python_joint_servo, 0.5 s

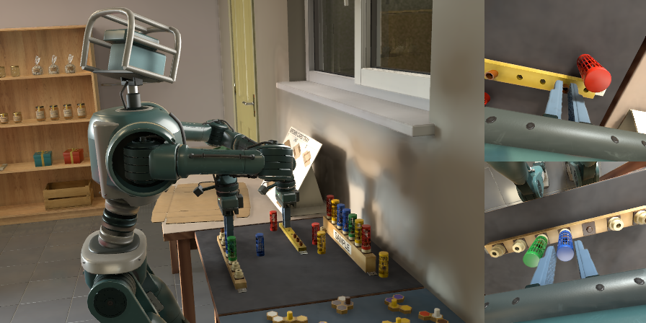R joints 87 12 -105 121 -100 78 -70, 271 7 96, -1 0 -100, -1 100 1, 30. L joints 76 41 -97 87 80 -74 49, 497 217 29, 0 0 -100, -1 100 0, 10. Torso joints 412. Base. Camera 92 -1508 670, 15 96 -23, 99 -16 -5
right.servo_j([1.523, 0.215, -1.827, 2.118, -1.747, 1.362, -1.226])
right.gripper.move(0.030)
left.servo_j([1.328, 0.712, -1.692, 1.516, 1.391, -1.285, 0.849])
left.gripper.move(0.010)
torso.move(0.412)
base.move(0.000, 0.000, 0.000)

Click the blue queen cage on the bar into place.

right.servo_j([1.556, 0.230, -1.780, 2.132, -1.689, 1.384, -1.239])
left.gripper.move(0.008)
